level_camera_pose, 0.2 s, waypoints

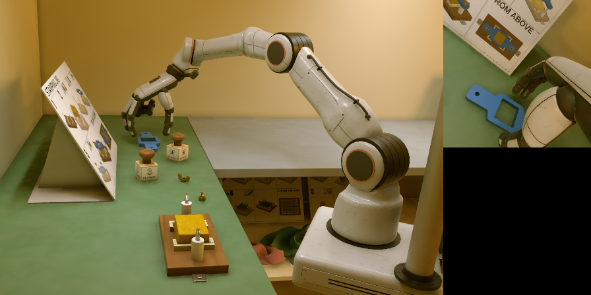R -208 423 1476, -1 100 0, -97 -1 -26, 83, tips 21 14 177, 34 118 178, 9 119 178, -14 57 94, -30 55 85. Base. Camera 467, 2 30 95, 100 -7 0
R448606619499600500403499474083t500500500i500500500m500500500r500500500l500500500 B500500500

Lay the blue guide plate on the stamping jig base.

R448607619499600500403499474084l500501499
